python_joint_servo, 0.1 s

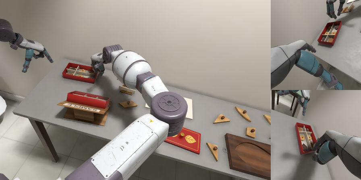R joints 132 18 -101 85 98 -41 -9, 814 174 80, 10 2 -99, 30 95 5, 13, tips 21 41 153, 34 75 155, 9 75 155. L joints 36 98 -7 115 86 -48 15, 638 497 79, -7 2 -100, -97 22 7, 105, tips 70 38 134, 34 -130 154, 8 -44 91. Torso joints 288. Base. Camera 192 -356 802, 64 27 -72, 52 -84 14
right.servo_j([2.303, 0.322, -1.764, 1.478, 1.704, -0.718, -0.165])
right.gripper.move(0.013)
right.move_thumb(0.021, 0.041, 0.153)
right.move_index(0.034, 0.075, 0.155)
right.move_middle(0.009, 0.075, 0.155)
left.servo_j([0.624, 1.716, -0.117, 2.009, 1.509, -0.842, 0.260])
left.gripper.move(0.105)
left.move_thumb(0.070, 0.038, 0.134)
left.move_index(0.034, -0.130, 0.154)
left.move_middle(0.008, -0.044, 0.091)
torso.move(0.288)
base.move(0.000, 0.000, 0.000)

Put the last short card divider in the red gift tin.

right.servo_j([2.357, 0.378, -1.832, 1.552, 1.590, -0.684, 0.079])
left.servo_j([0.625, 1.717, -0.118, 2.010, 1.509, -0.843, 0.261])
left.move_thumb(0.070, 0.039, 0.133)
left.move_index(0.033, -0.130, 0.154)
left.move_middle(0.008, -0.044, 0.090)
